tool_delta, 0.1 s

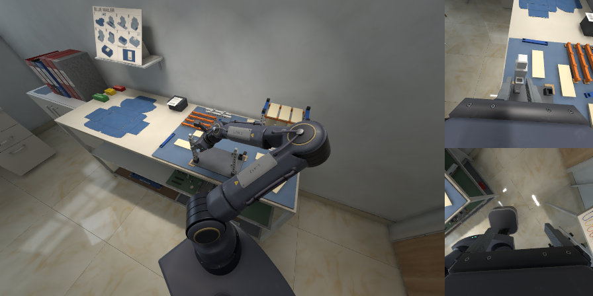R 512 329 -62, 0 100 0, 61 0 -80, 110. L -140 560 509, -65 71 28, 39 0 92, 30. Base. Head 53 49. Camera 726, 0 75 66, 100 0 0

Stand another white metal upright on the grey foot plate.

R500501500500500500500 L524499459500501500500 B500500500 E499500
